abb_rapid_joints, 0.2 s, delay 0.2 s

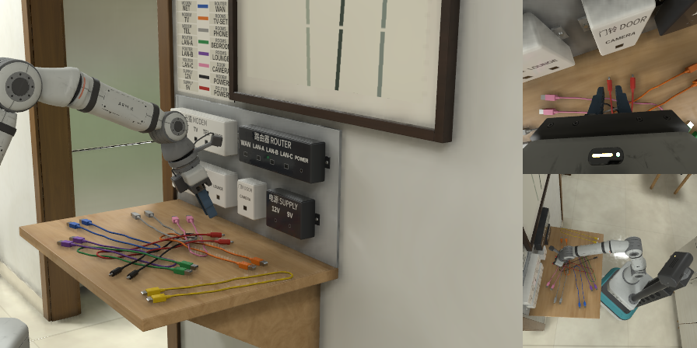R joints -43 21 94 -11 42 25, 532 401 70, 38 18 -91, 42 -91 0, 20. Torso joints 264. Base. Camera 753 -1305 564, -6 97 -23, 100 6 0
MoveAbsJ [-43.0,20.9,94.1,-11.3,41.8,24.7], vmax, fine, tool0;
g_MoveTo 20.1;
Set_torso [263.9];
Set_base [0.0,0.0,0.0];

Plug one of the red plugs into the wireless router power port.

MoveAbsJ [-42.9,23.2,95.3,-12.1,38.3,25.7], vmax, fine, tool0;
